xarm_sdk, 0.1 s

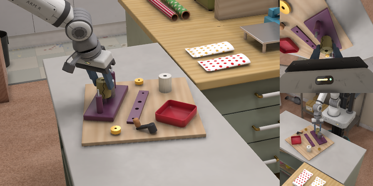R 554 83 98, 28 23 -93, -65 76 -1, 40. Camera 299 -1129 708, 26 85 -47, 95 -31 -4
arm.set_servo_cartesian([553.9, 82.9, 98.2, -179.5, 21.2, -139.6])
arm.set_gripper_position(311)

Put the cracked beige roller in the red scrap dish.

arm.set_servo_cartesian([553.2, 83.4, 132.0, -179.5, 21.3, -139.6])
arm.set_gripper_position(251)
